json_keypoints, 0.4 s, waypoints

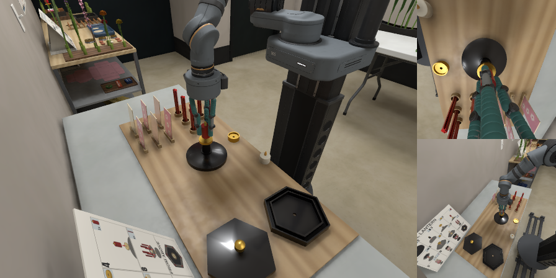R 503 47 131, 0 0 -100, 70 72 0, 28. Base. Camera 808 582 594, -39 -67 -63, -85 53 -3
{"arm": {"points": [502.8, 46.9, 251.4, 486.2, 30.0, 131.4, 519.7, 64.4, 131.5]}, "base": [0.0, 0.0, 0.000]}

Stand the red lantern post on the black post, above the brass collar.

{"arm": {"points": [503.9, 46.8, 242.4, 487.2, 38.0, 122.4, 521.0, 56.4, 122.5]}}
